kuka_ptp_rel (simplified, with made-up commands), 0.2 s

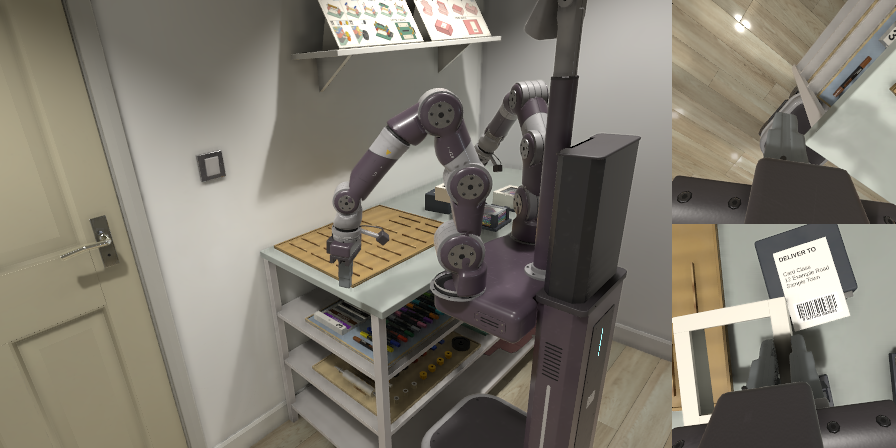R joints 40 -1 32 96 40 34 -72, 443 -408 954, 54 1 -84, 3 -100 0, 16. L joints 43 -5 15 129 2 36 -16, 265 369 909, 9 5 -99, 47 -88 0, 0. Torso joints 580. Base. Camera -470 977 1445, 72 -58 -37, -65 -75 -8

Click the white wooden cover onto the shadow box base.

R: PTP_REL {A1 7.00, A2 -3.00, A3 2.24, A4 1.70, A5 2.97, A6 2.97, A7 -9.60}
R: GRIP(11.0)
